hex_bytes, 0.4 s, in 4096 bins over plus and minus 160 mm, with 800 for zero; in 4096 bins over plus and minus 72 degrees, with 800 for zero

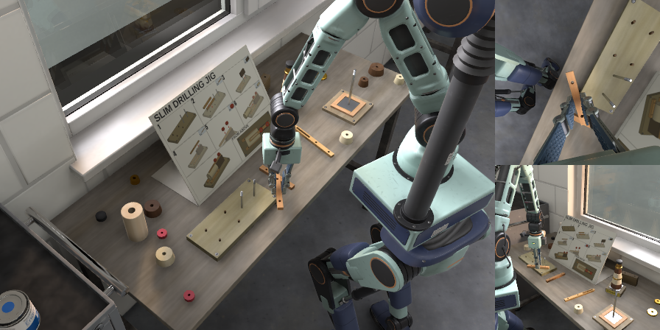R 89 1056 896, 0 100 1, -100 0 -4, 15. Base. Camera 1135, 0 73 68, 100 0 0

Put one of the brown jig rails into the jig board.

B58B2B78D8027F5A6CEED800800800
